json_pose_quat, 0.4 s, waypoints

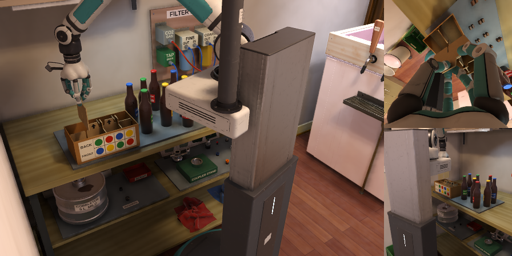R 571 288 268, 0 -1 -100, -27 -96 1, 1, tips 0 -5 144, 41 -13 147, 6 8 144, -6 8 144, -41 -13 147. Base. Camera -579 899 888, 57 -63 -52, -73 -68 1
{"arm": {"position": [0.571, 0.288, 0.268], "rotation": [0.003, 0.991, -0.134, -0.001], "gripper": 0.001, "thumb": [0.000, -0.005, 0.144], "index": [0.041, -0.013, 0.147], "middle": [0.006, 0.008, 0.144], "ring": [-0.006, 0.008, 0.144], "little": [-0.041, -0.013, 0.147]}, "base": [0.000, 0.000, 0.000]}

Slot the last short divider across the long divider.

{"arm": {"position": [0.571, 0.288, 0.188], "rotation": [0.013, 0.990, -0.138, -0.003], "gripper": 0.000, "thumb": [0.000, 0.016, 0.128], "index": [0.041, -0.014, 0.147], "middle": [-0.003, -0.002, 0.136], "ring": [0.002, -0.002, 0.136]}}
